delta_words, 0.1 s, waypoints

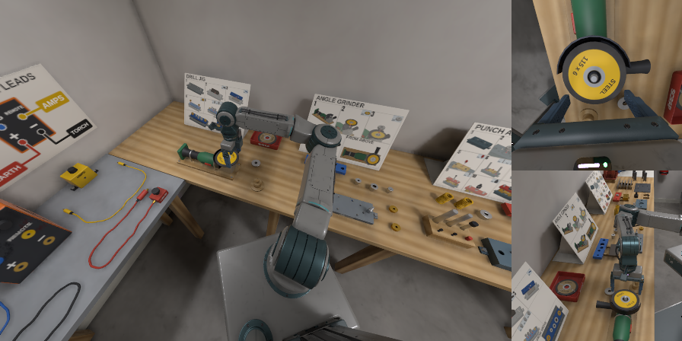R -101 583 541, 0 100 -1, 34 1 94, 102. Camera 700, 0 79 62, 100 0 0

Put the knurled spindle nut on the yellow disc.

R right 9 up 12 away 4 tipaway 0 close 28
